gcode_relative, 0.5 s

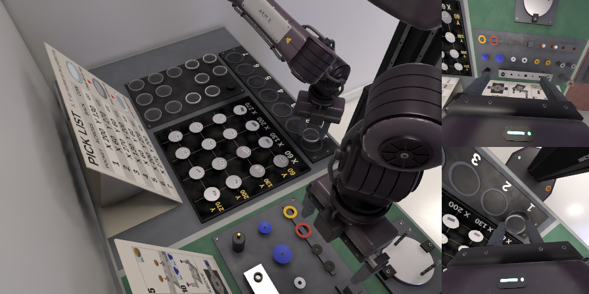R 178 -17 50, -1 -1 -100, -70 71 0, 45. L 417 288 236, 0 0 -100, 0 100 0, 110. Base. Camera 658 396 742, -28 -55 -79, -88 47 -2

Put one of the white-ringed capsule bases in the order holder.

T1 G91 G1 X-2.0 Y9.1 Z-5.0 A0.0 B0.0 C0.0 S39.2
T2 G91 G1 X-0.1 Y-0.4 Z0.1
